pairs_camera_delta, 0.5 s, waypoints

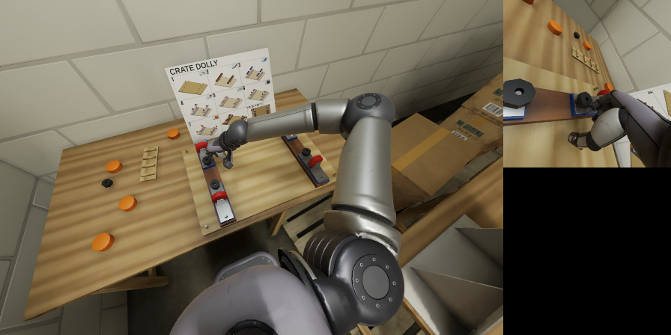R -126 -27 638, 0 54 84, -92 -33 21, 27, tips 12 12 104, 11 68 105, 5 37 62, -9 34 55. Base. Head -23 57. Camera 593, 0 -54 -84

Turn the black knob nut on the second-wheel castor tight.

position x=-29 y=+21 z=-13 rotation rx=-0.2 ry=-0.2 rz=-0.6 grip=-3 thumb thumb_x=+0 thumb_y=+0 thumb_z=+0 index index_x=+2 index_y=-4 index_z=+0 middle middle_x=+0 middle_y=+0 middle_z=+0 ring ring_x=+0 ring_y=+0 ring_z=-1 | base forward=+0 left=+0 turn_left=+0.0
